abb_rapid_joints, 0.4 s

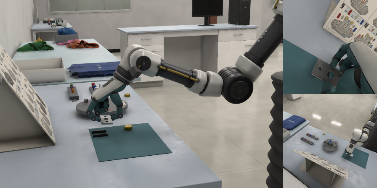R joints 31 10 84 7 -76 4, 600 -307 43, 0 0 -100, 100 -9 0, 17, tips 18 24 107, 18 68 108, 6 44 63, -10 41 57, -22 41 51. Torso joints 327. Base. Camera 746 770 407, -23 -94 -25, -97 24 -2
MoveAbsJ [31.5,10.0,84.5,6.9,-76.2,3.7], vmax, fine, tool0;
g_MoveTo 17.2;
Set_thumb [17.5,24.1,107.0];
Set_index [18.3,68.4,107.7];
Set_middle [6.0,44.2,63.4];
Set_ring [-10.1,41.3,56.6];
Set_little [-21.7,41.4,51.3];
Set_torso [327.3];
Set_base [0.0,0.0,0.0];

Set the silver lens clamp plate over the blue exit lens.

MoveAbsJ [34.5,22.5,85.6,20.7,-80.5,1.0], vmax, fine, tool0;
g_MoveTo 2.3;
Set_thumb [18.6,38.8,101.2];
Set_index [19.5,55.1,101.5];
Set_middle [6.0,44.6,62.7];
Set_ring [-10.4,42.6,55.9];
Set_little [-21.5,41.8,50.5];
